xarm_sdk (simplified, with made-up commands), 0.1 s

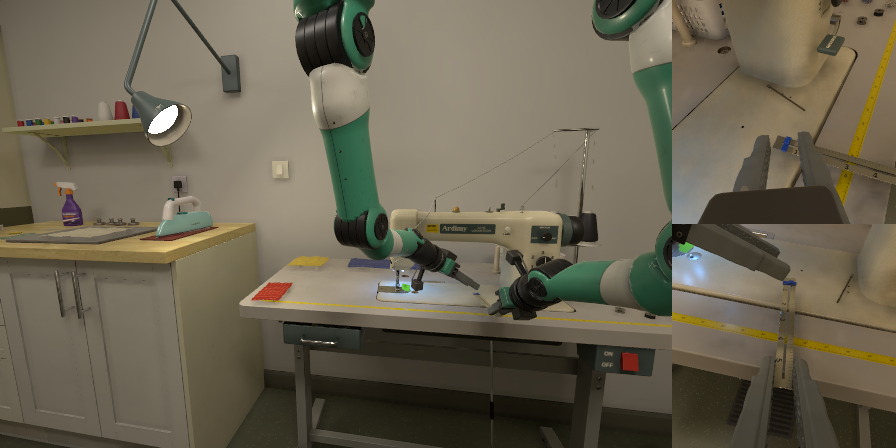R 297 -102 38, 78 21 -59, 26 -96 0, 15. L 408 -49 65, 52 -65 -55, -78 -62 0, 24. Base. Camera -492 37 365, 94 32 -15, 32 -95 -2
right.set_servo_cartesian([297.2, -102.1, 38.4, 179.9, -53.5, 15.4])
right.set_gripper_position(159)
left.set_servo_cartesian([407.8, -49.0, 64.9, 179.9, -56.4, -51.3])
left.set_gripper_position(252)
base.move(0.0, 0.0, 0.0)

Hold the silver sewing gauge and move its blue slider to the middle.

right.set_servo_cartesian([296.0, -101.5, 38.1, 180.0, -53.5, 15.5])
right.set_gripper_position(0)
left.set_servo_cartesian([411.5, -54.0, 63.1, 180.3, -56.0, -52.2])
base.move(0.0, 0.1, 0.0)
